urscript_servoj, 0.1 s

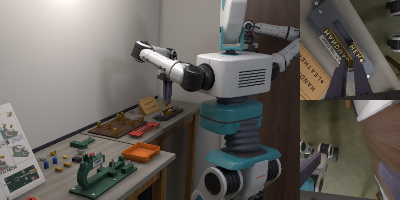R joints 10 115 20 125 -52 98 -139, 281 -340 240, 0 0 -100, 0 -100 0, 128. L joints 106 14 -105 84 -73 81 -22, 480 36 86, 0 1 -100, -100 -3 0, 14. Torso joints 333. Base. Camera -1238 1365 632, 79 -56 -24, -57 -82 2
servoj([0.1688, 2.0065, 0.3511, 2.1880, -0.9107, 1.7108, -2.4339]) # right
rq_move(0) # right
servoj([1.8534, 0.2513, -1.8378, 1.4746, -1.2773, 1.4173, -0.3823]) # left
rq_move(227) # left
set_torso([0.333])
set_base([0.000, 0.000, 0.0000])

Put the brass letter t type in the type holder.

servoj([0.1689, 2.0053, 0.3506, 2.1881, -0.9107, 1.7103, -2.4339]) # right
servoj([1.8632, 0.1451, -1.8613, 1.3842, -1.2403, 1.3930, -0.0668]) # left
rq_move(255) # left
set_base([0.000, 0.000, -0.0003])
